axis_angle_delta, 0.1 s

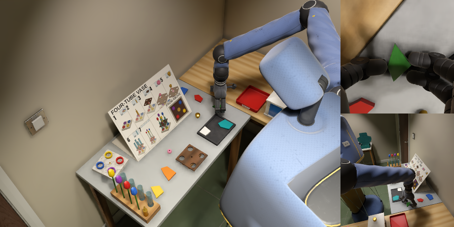R 736 -291 10, 0 0 -100, -85 53 0, 29, tips 0 -26 159, 15 25 160, -15 25 160. Base. Camera -281 578 1460, 58 -32 -75, -53 -84 -5

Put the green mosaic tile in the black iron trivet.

position: 0.0 0.0 0.0; gripper: 2.8; thumb: 0.0 0.2 0.0; index: 0.0 -0.2 0.0; middle: 0.0 -0.2 0.0
base: 0.0 0.0 0.0
